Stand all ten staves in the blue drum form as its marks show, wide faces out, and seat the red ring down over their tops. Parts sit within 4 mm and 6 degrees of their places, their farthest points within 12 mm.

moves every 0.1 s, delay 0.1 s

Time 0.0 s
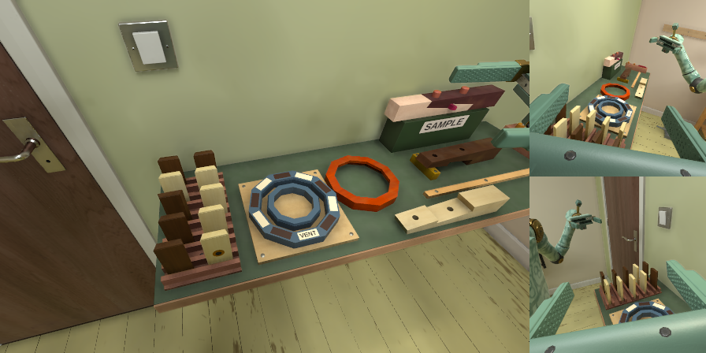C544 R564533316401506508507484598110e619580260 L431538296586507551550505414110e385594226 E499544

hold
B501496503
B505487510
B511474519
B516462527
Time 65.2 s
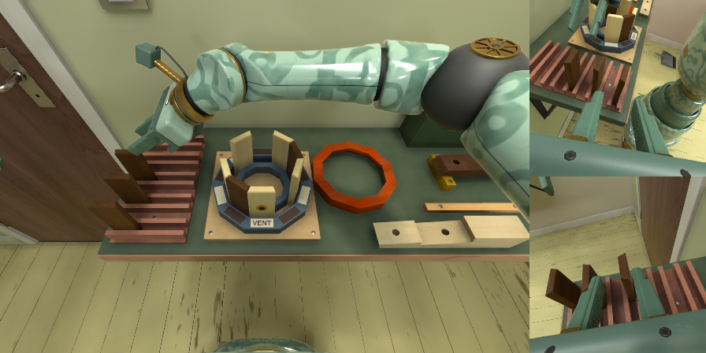C554 R440578328417556499499501600034e557539308 L405569302583554511513500401034e363542223 E500554

R478502502
R491501501
hold
hold
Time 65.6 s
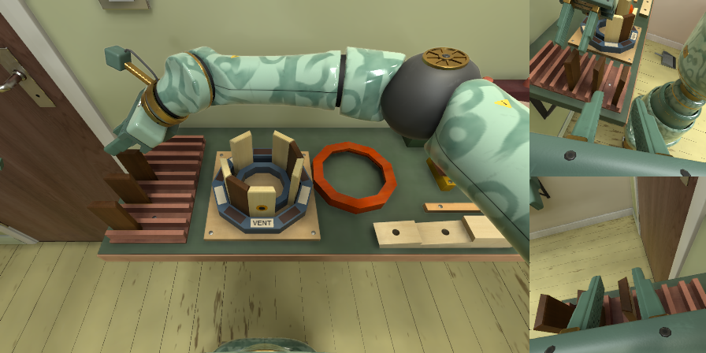C554 R432579329417556500501501600034e546540306 L405569302583554511513500401034e362542224 E500554

hold
hold
hold
R501500500
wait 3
R499508500
R498516500
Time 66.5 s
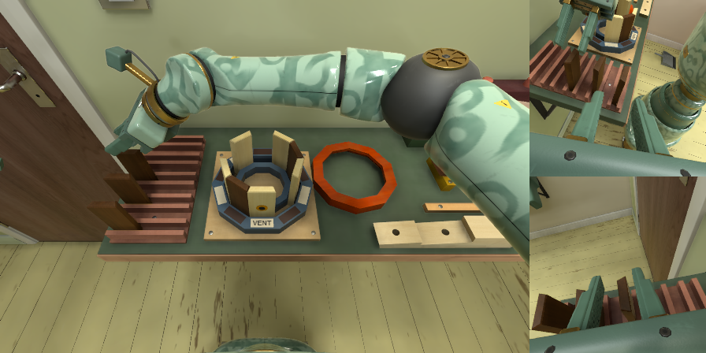C554 R432580329417556500501500600034e546540306 L405569302583554511513500401034e363542223 E500554

R497519500
R497517499
R499510499500500501500
hold
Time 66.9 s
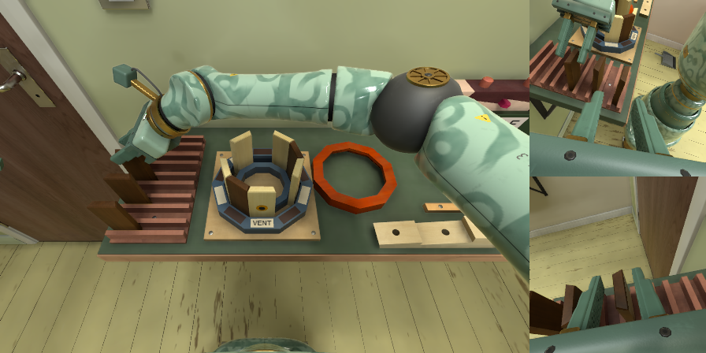C554 R431587330417556500501500600034e544546305 L405569302583554511513500401034e363542223 E500554

hold
R500499500500499500466
hold
hold
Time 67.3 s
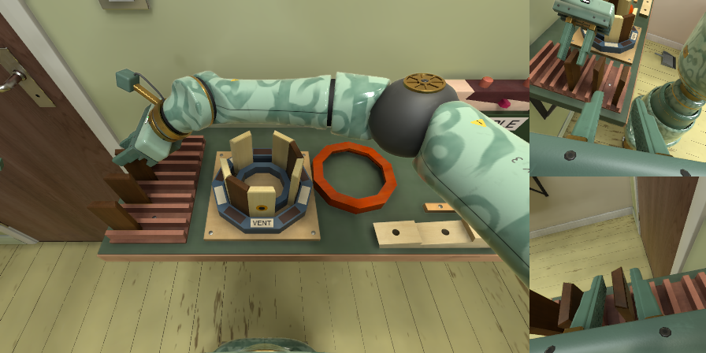C554 R431588330417555500500501600014e544547305 L405569302583554511513500401034e363542223 E500554

hold
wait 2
R500488500
R502475500
R513463503
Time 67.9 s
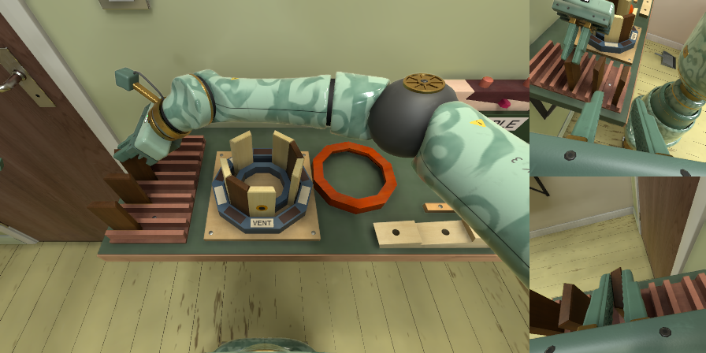C554 R431586330417555500500501600012e544546305 L405569301583554511513500401034e363542223 E500554

R525457506
R534456509500500500500
R537458510
R539460510
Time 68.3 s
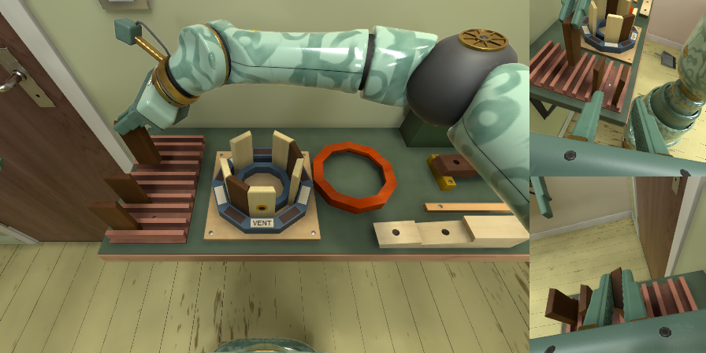C554 R440569332417556500500500600012e554535308 L405569302583554511513500401034e362542223 E500554

R542464510
R547474512
R552485514
R554493515
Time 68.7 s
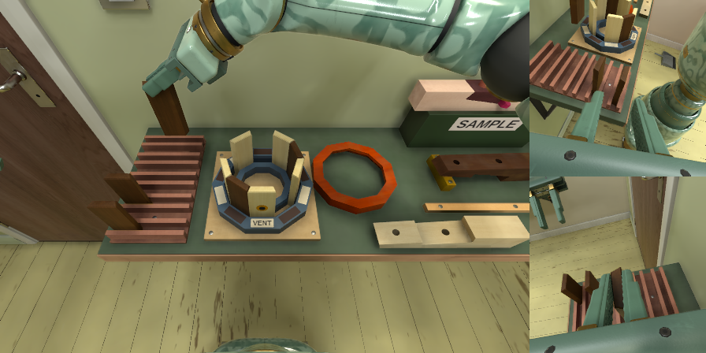C554 R458555337417556500500500600012e570528307 L405569302583554511513500401034e363542224 E500554

R555498516
R554501517
R553504518500500499500
R546515515
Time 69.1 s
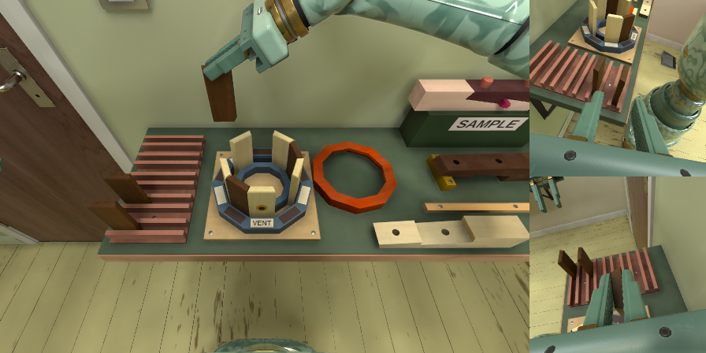C554 R481553343417555500500500600012e587531303 L405569302583554511513500401034e363542223 E500554

R537528511e521514491
R521543503e513520494
R507549496
R501543494
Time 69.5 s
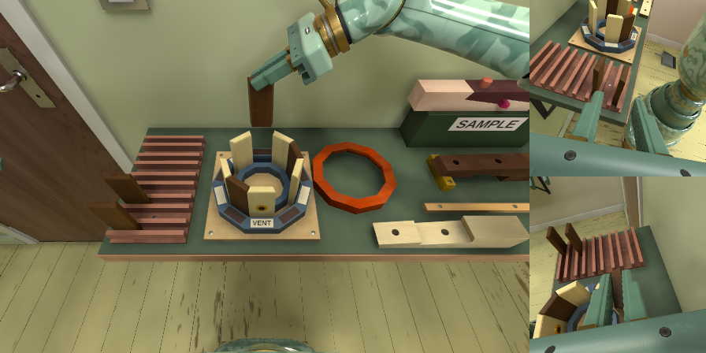C554 R497564348417556500500500600012e596537300 L405569302583554511513500401034e362542224 E500554

R500530495
R500515497
R500505498
hold
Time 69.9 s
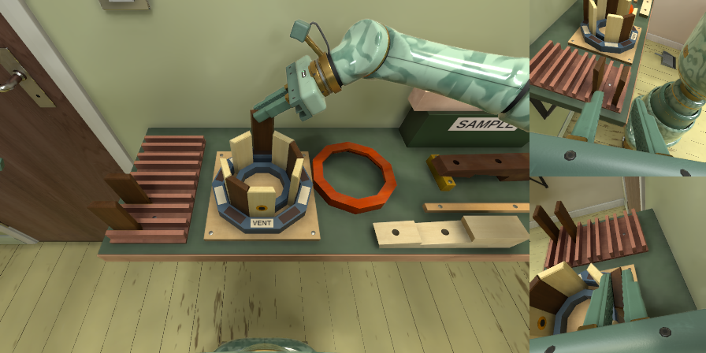C554 R497578346417556500500500600012e597544299 L405569302583554511513500401034e362542224 E500554

hold
R500501494
R500504488
R500507488499500501500
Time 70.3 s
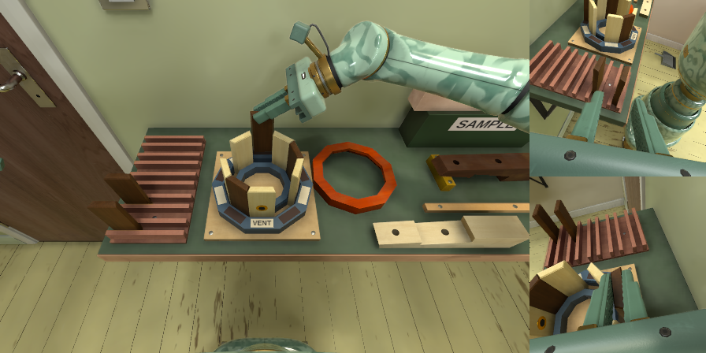C554 R497578345417556500500500600012e598544298 L405569302583554511513500401034e363542223 E500554

R501508492
R500510496
R500511498
R500512499
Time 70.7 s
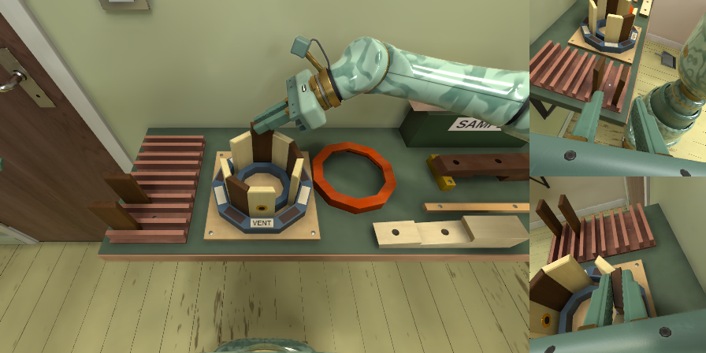C554 R497582342417555500500501600012e599547297 L405569302583554511513500401034e362542224 E500554

R500512499
R500507499
hold
hold
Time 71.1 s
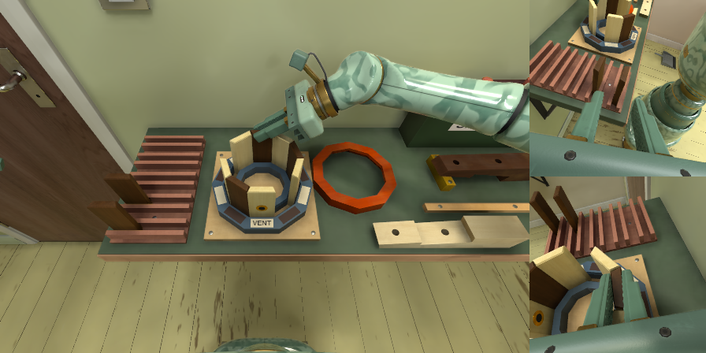C554 R497587342417555500500501600012e599549297 L405569302583554511513500401034e362542223 E500554

R500500500500501500522
hold
R500499499500500500500
hold
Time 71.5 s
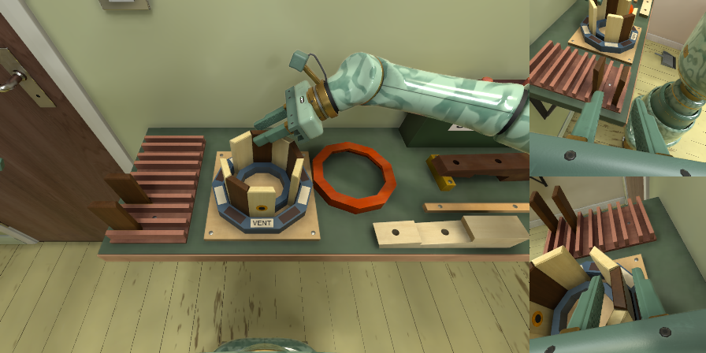C554 R497587342417555501501501600034e599549297 L405569302583554511513500401034e362542224 E500554

R500493500
R500483500
R494476494
R482476484
